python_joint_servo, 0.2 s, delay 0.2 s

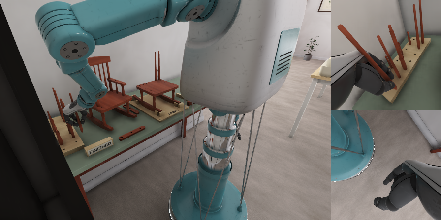R joints -9 27 -46 54 23 -31 25, 36 -299 542, -66 -6 -75, 74 7 -67, 24, tips 15 19 124, 16 74 126, 6 43 74. L joints 54 73 -99 100 9 -51 140, 416 477 838, 26 -14 -96, -52 -85 -2, 4, tips 15 -35 124, 24 -53 125, 6 -56 126. Torso joints 394. Base. Camera -310 647 1260, 63 -60 -49, -69 -73 0
right.servo_j([-0.163, 0.468, -0.796, 0.944, 0.404, -0.540, 0.438])
right.gripper.move(0.024)
right.move_thumb(0.015, 0.019, 0.124)
right.move_index(0.016, 0.074, 0.126)
right.move_middle(0.006, 0.043, 0.074)
left.servo_j([0.938, 1.281, -1.723, 1.747, 0.160, -0.882, 2.448])
left.gripper.move(0.004)
left.move_thumb(0.015, -0.035, 0.124)
left.move_index(0.024, -0.053, 0.125)
left.move_middle(0.006, -0.056, 0.126)
torso.move(0.394)
base.move(0.000, 0.000, 0.000)

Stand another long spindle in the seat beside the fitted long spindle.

right.servo_j([-0.158, 0.463, -0.799, 0.929, 0.409, -0.533, 0.433])
right.gripper.move(0.025)
right.move_thumb(0.015, 0.019, 0.125)
right.move_middle(0.006, 0.043, 0.075)
left.servo_j([0.947, 1.250, -1.763, 2.048, 0.045, -1.149, 2.467])
left.gripper.move(0.000)
left.move_thumb(0.016, -0.044, 0.121)
left.move_index(0.023, -0.048, 0.123)
left.move_middle(0.006, -0.051, 0.123)
torso.move(0.395)
